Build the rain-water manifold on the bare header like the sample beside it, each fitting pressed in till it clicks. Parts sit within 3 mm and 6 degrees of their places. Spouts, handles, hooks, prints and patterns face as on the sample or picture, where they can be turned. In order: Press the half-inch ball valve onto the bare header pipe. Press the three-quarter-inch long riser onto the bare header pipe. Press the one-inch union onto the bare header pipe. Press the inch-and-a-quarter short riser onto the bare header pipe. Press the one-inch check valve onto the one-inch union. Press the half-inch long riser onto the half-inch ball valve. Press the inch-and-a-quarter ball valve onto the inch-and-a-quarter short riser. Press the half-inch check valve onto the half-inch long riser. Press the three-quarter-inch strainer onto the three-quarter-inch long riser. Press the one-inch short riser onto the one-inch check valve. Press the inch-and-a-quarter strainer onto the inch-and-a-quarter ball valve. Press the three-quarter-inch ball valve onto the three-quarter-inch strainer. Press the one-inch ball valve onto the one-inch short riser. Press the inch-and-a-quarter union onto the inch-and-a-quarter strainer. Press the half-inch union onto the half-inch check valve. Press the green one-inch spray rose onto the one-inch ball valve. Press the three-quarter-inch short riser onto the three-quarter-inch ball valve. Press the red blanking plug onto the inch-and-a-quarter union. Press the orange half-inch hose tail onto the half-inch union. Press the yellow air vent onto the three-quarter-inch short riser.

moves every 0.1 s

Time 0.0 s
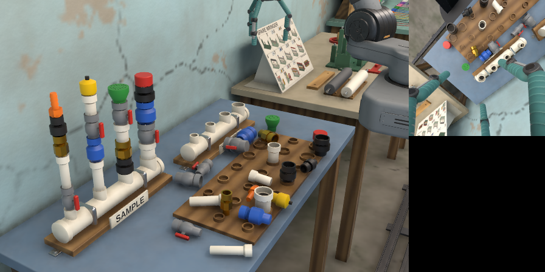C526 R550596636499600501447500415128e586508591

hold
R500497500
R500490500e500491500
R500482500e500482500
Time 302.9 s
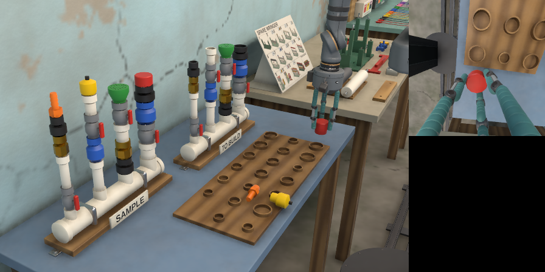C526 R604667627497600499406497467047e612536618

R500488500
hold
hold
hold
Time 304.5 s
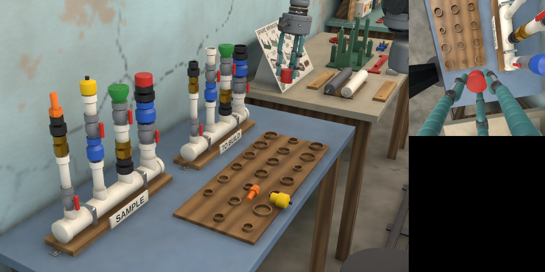C526 R572624643488599490401488498047e604508618

R464462517501504501500
R464463517501504500500
R463463518502505500500
R463465518503506499500
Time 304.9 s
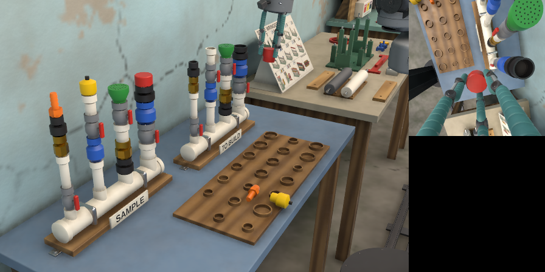C526 R556607651488599493401489505047e599504618

R462467518503507499500
R461469518502509498500
R461475519502511497500
R463483518502512496500
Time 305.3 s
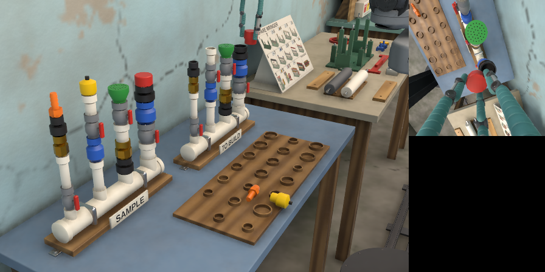C526 R540595660493600498402493519047e590507622

R472496513502510497500
R481505509501508498500
R490509504
R496509501
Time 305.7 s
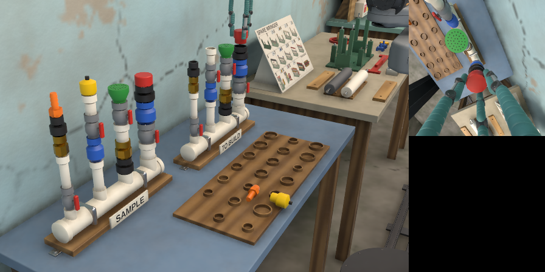C526 R533597663496600499404496528047e583515628

R499505500
hold
hold
R501502501
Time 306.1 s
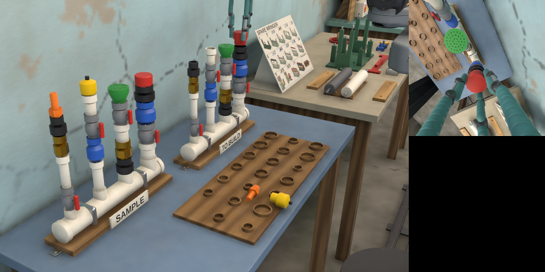C526 R533597663495600500404496528047e583515628

R501504501500501499500
R500506501
R500508501499500500500
R500511500
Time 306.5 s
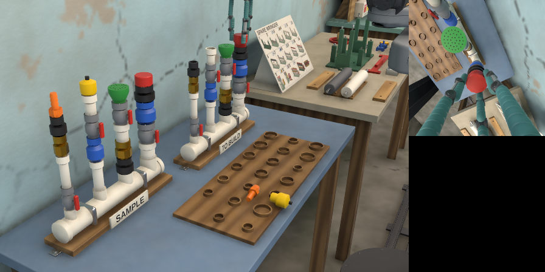C526 R533601664496600499404497529047e582517629

R500513500
R500515499501500500500
R500515500
R500516500
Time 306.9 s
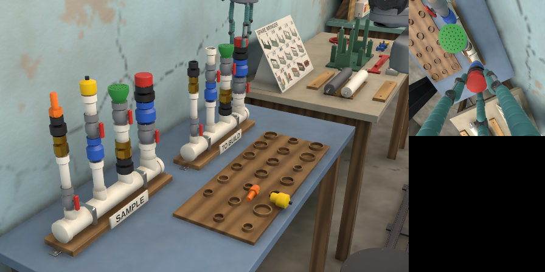C526 R534603663495600500404496529047e582518629

R499517500
R499514501
R499510500
R499505500
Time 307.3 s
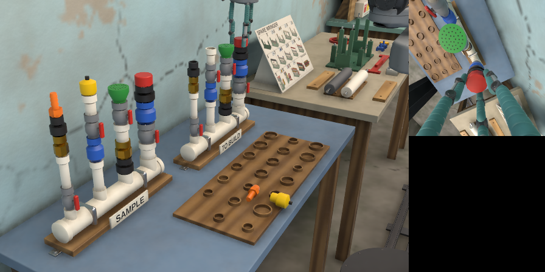C526 R534603663495600499404496529047e582518629

R499500500
R500499500
R500498500
hold
hold
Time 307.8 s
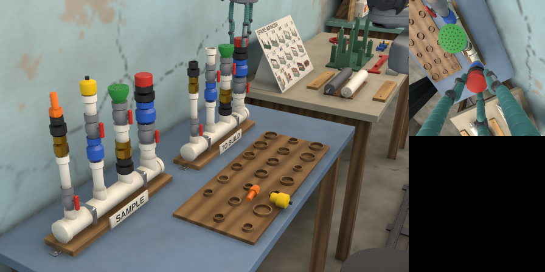C526 R533603663496600499404496529047e582518628

R500499500500500500515
hold
hold
hold
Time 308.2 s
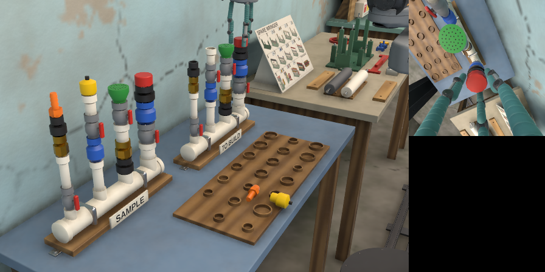C526 R533603663496600499404496529059e582517628

R500500500
hold
R500497500
R500492500
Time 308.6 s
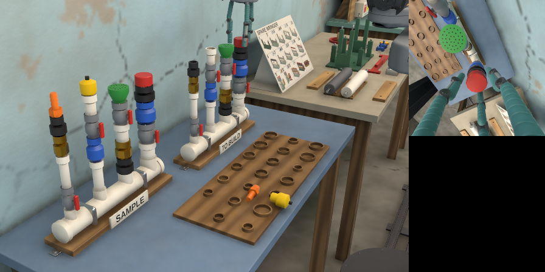C526 R533602663496600499404496529062e582517628

R501486497500499499500
R504481490500498499500
R509482479499495498500
R514488465499492497500e506486475
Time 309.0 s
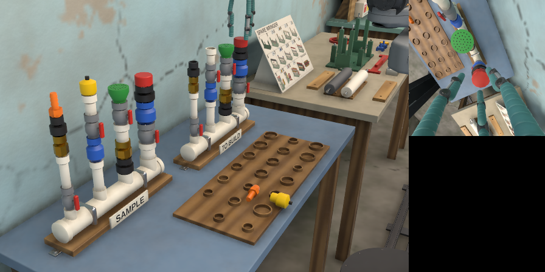C526 R535595659497600499403498525062e584512625

R516496456498490496500
R515503450498489495500
R514509450498488495476
R513512450498486495500
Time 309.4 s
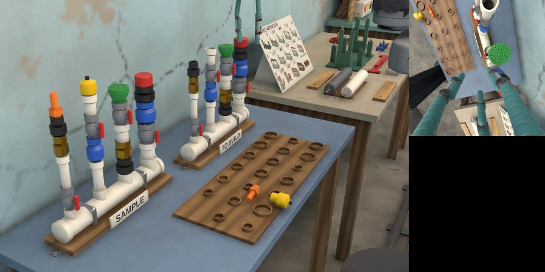C526 R541596638503600496400504509062e586507611

R511513450498486495500
R510515450498486495500
R508517450498485495500
R507518451498484495500
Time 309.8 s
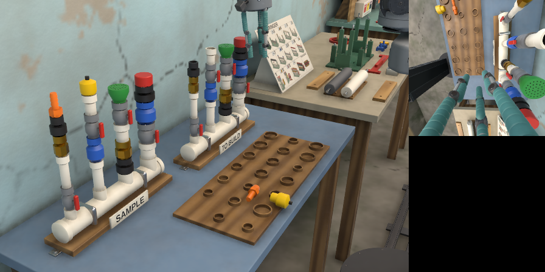C526 R544602616511599495401510487038e585506598

R505520452498484496500
R505521452498484496500
R504522453499484497500
R502523454499483498500
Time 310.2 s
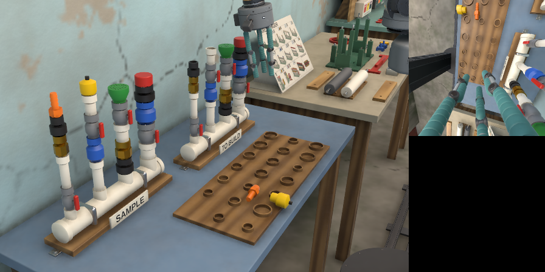C526 R545612595518598496409515463038e581509586

R501525454499483498500
R500526455499484499500
R498526456499485500500
R498527456499485501500
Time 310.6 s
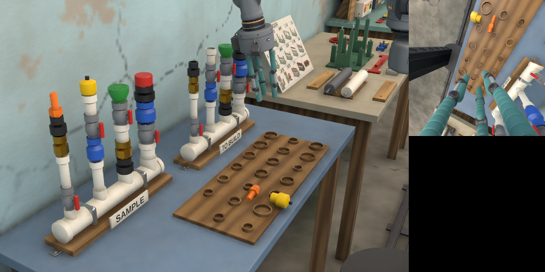C526 R544623576521598500421517441038e577516573

R497529457499485502500
R495530458499485502500
R494531459499486503500
R493532459498487504500e500527470
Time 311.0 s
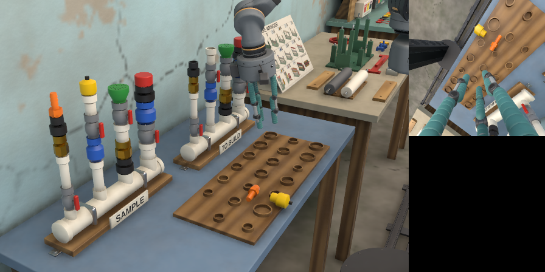C526 R542636557518598504436515425038e574526559

R491533461498489505500
R490535462498489506500
R487536464497490507500
R484538467497491507500
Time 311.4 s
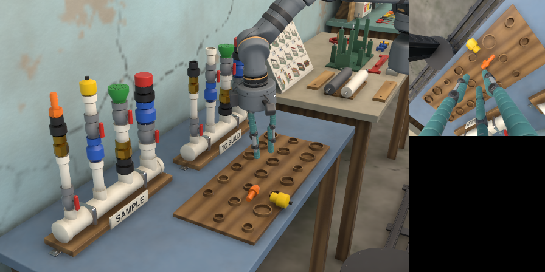C526 R537651540510599504449509415038e573540548

R484537472497493508500
R485536477496494508500
R488529484497496506500
R492520492498498504500
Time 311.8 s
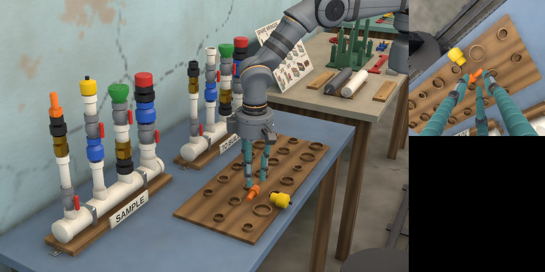C526 R531666530501600502456502410038e573554543

R495511497
R498504500
hold
hold
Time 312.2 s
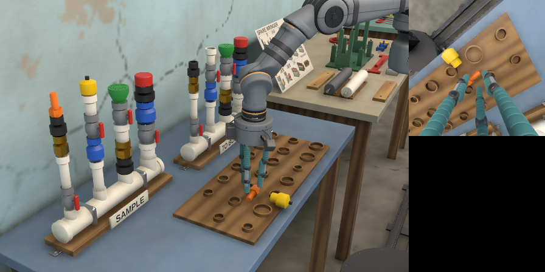C526 R530669529499600501457500410038e573556543

hold
R500504500
R500509500
R499515500499500500500
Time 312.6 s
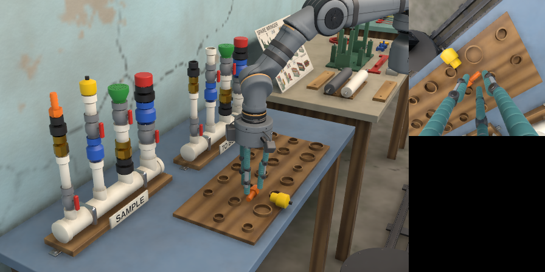C526 R530671529499600501457500410038e573558543

R499519500
R500519500
R500516500
R500510500
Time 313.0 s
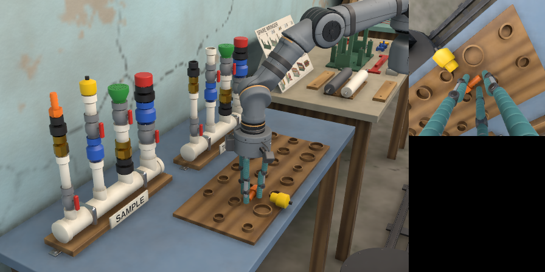C526 R530679529499600500457500410038e573566544

R499505500500500501462
R499502500
hold
R500501500
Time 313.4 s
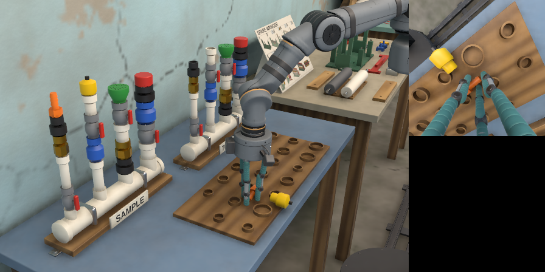C526 R530680529499600500457499410026e573567544

hold
hold
R500500500
hold
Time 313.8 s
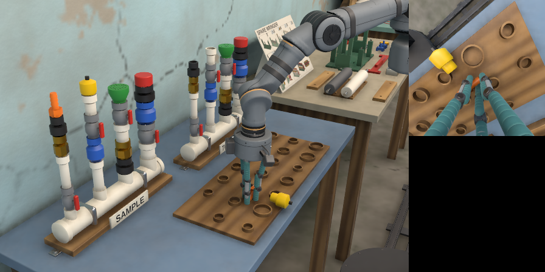C526 R530680529499600500457499410020e573568544

R500499500
R500496500
R500490500
R500480500
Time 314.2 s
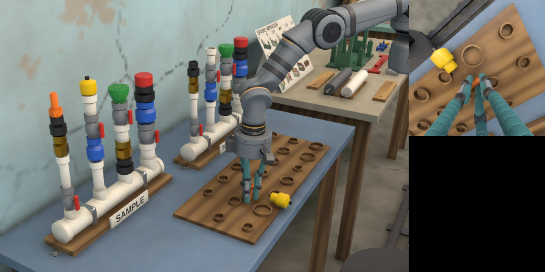C526 R530678529498600500457499410020e573565544

R501472500
R501473500
R501479500
R500488500
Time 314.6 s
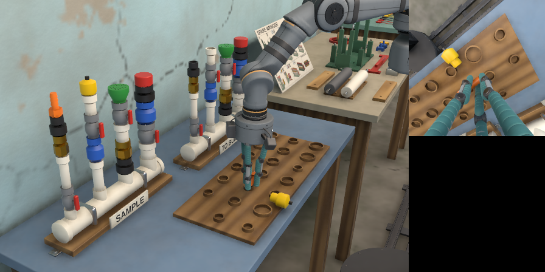C526 R530667529498600500457499410020e573554543

hold
hold
hold
hold
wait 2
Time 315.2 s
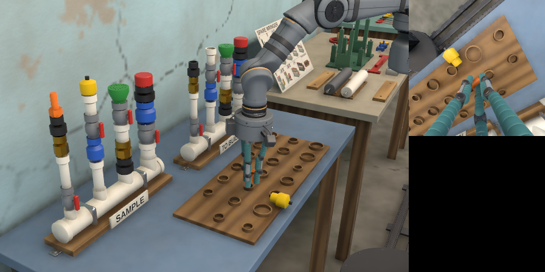C526 R530666529499600500457499410020e573553543

Re494496503
hold
R499500502e494496505
R499496504499501501500e497491505
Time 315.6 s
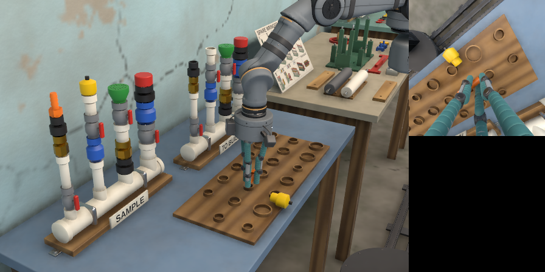C526 R530666530498600500457499410020e571552544

R496490506499503504500e499481505
R492481512499505508500
R488472519498507511500
R487466524497509512500
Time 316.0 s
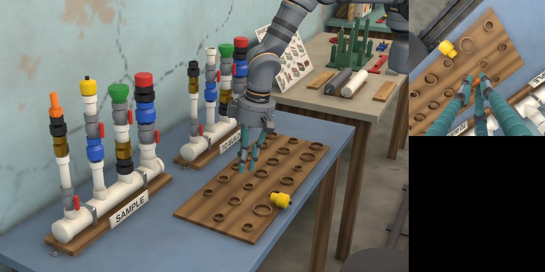C526 R526657536485599498450490414020e571539547

R486465525496510512500
R485466524495511513500
R485467524494511513500
R485467524493510512500
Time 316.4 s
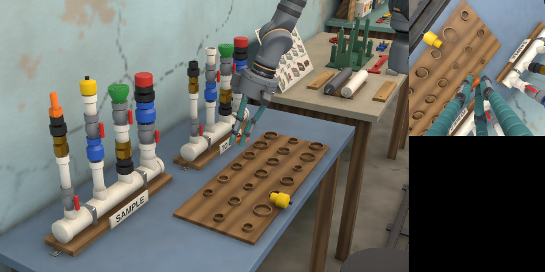C526 R520641547465593494440473424020e576524555

R485468523492510512500
R484469524492510512500
R484469524492510512500
R485470523492510512500
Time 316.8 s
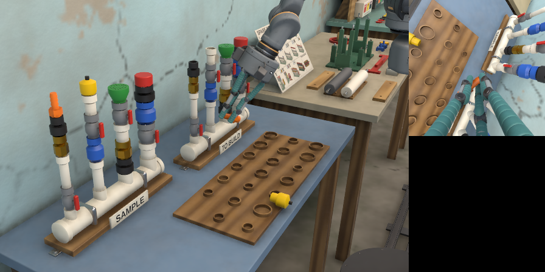C526 R514627557447584490437453438020e579513565

R486470523491509512500
R486470523491509512500
R485470524490509513500
R485471524490508513500
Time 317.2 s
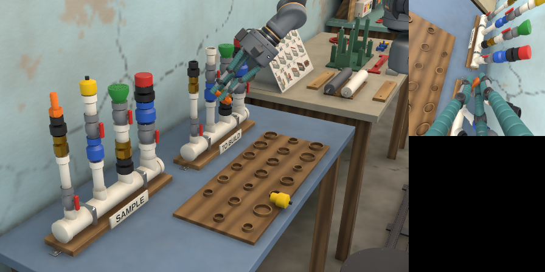C526 R508614568430570488441433455020e581508574

R485471523490507513500
R485471523490507514500
R486472523490506514500
R486472522490505514500
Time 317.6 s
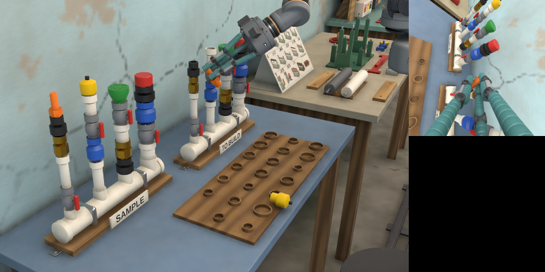C526 R503601578416553487453417471020e582506583

R486473522490504515500
R487474522490503515500
R487475521490502515500
R487477519491500515500
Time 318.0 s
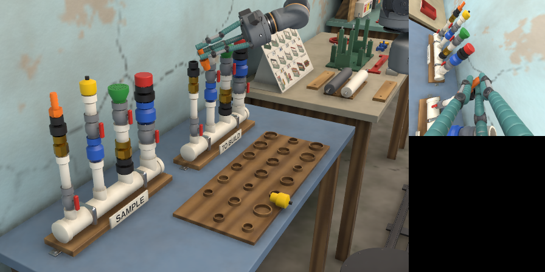C526 R498590588406531484472405485020e581509593

R488479518491499516500
R490482517492498516500
R491485514493497515500
R493493511495497513500
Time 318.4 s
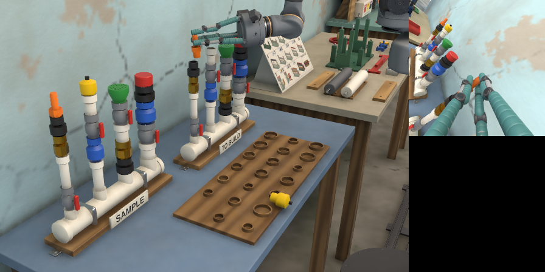C526 R494583595402507479494400494020e577519604

R496501507497498509500
R499506503498499505500
R500508501
R500506500
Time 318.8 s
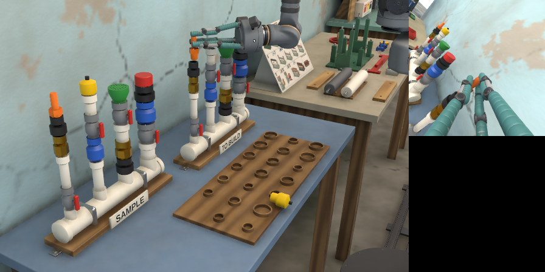C526 R493585596403500477501400497020e574527608

hold
hold
hold
R500501500500500501500
R499503501
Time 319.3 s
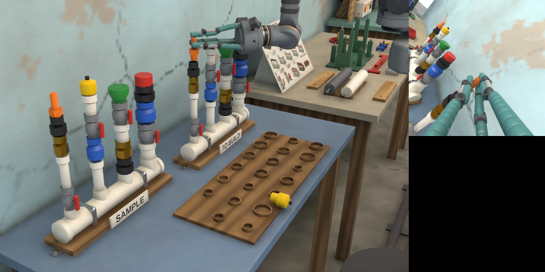C526 R493586596403499477501400496020e573528608

R499506501499500501500
R499508501499500501500
R500511501
R500513500
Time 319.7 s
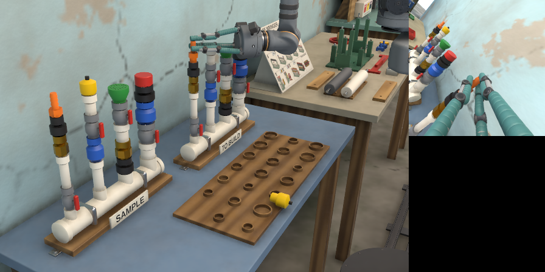C526 R493589596403498477503400497020e572532609

R500515499
R500515499501500500500
R501517499
R499518500
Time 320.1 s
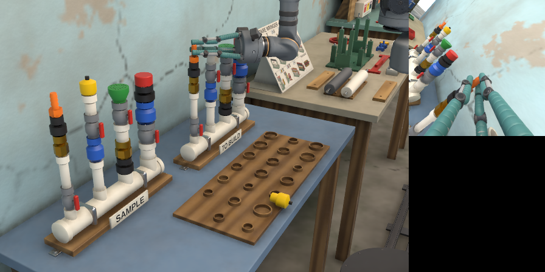C526 R494591596403494477507400496020e571537609

R498515501
R496503500500500499500
hold
hold
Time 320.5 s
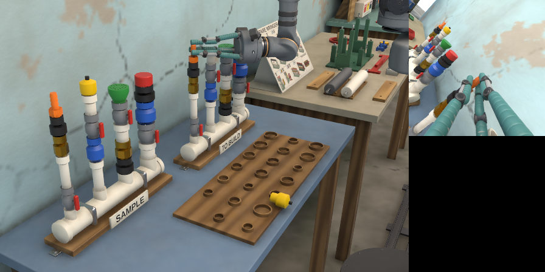C526 R493591596403494476507400496020e571537609

hold
hold
R499503501500501497500
R499502502500502496500
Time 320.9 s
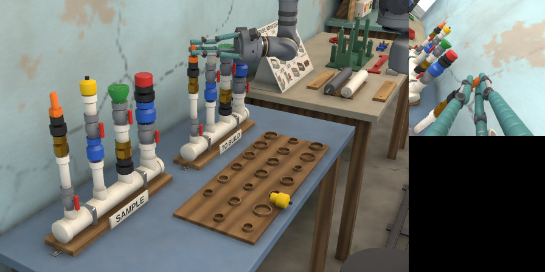C526 R493591596403495477505400497020e571536609

R500502501500501497500
hold
hold
R500502500500500499515
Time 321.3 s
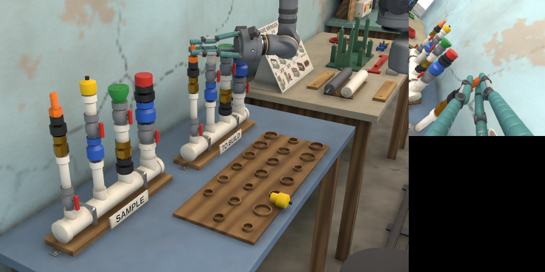C526 R493591596403497477504400497020e571535609

hold
hold
hold
R502500500
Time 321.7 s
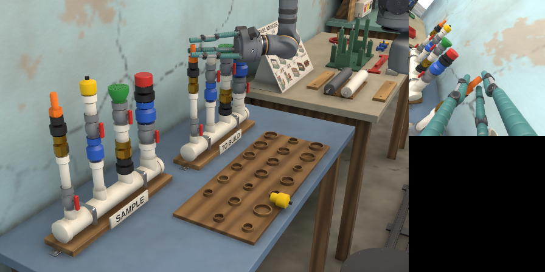C526 R493592596403498477503400497035e571535609

R506500502
R511501503500501499500
R518502503501501498500
R524503501503500496500
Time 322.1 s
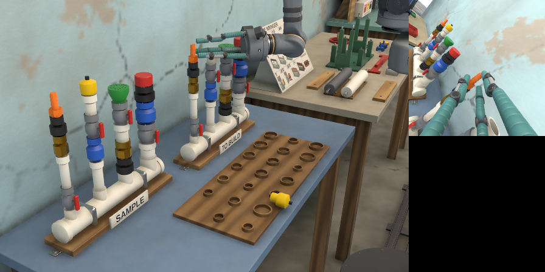C526 R499592597402501479500400496035e573533610

R522505497507500493500
R517509492510500491500
R513512486513499489500
R511514483514498488500
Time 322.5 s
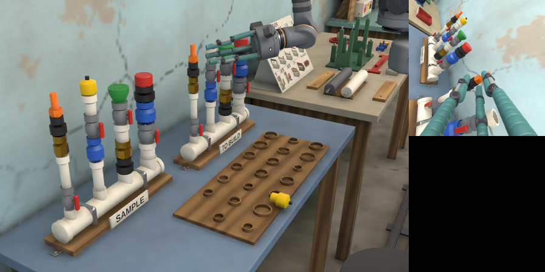C526 R506596593404518480486403480035e575525609

R512515482515497488500
R512514484514496490500
R507508491508497494500e498488491
R502503497e493496499
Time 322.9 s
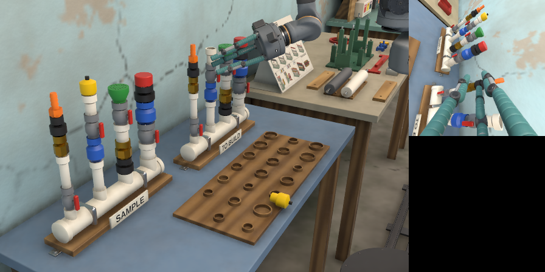C526 R510601587408533480475410465035e576518602

R500501501e491499503
Re491500503
Re489500502
hold
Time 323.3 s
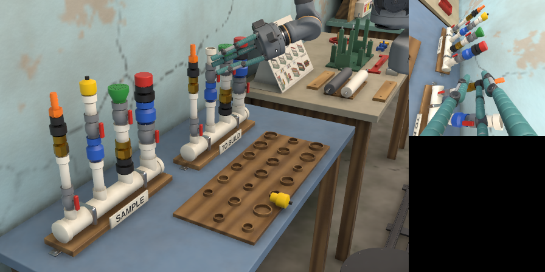C526 R510601587408533480475410465035e572518603

Re494501500
hold
hold
Re496500497
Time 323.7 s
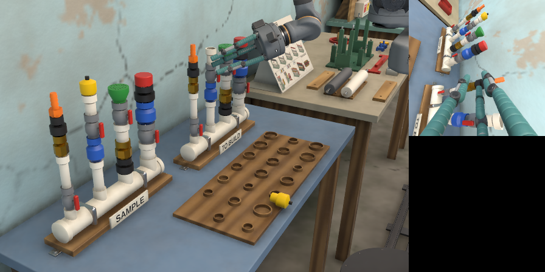C526 R509601587408533480475410465035e571518603

hold
hold
hold
Re504499496
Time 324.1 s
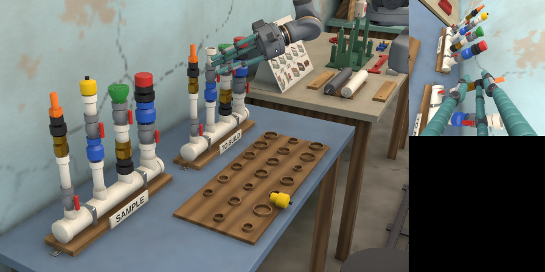C526 R509601587408533480475410465035e570518602

R500500499
Re508499498
Re510498499
Re511498499
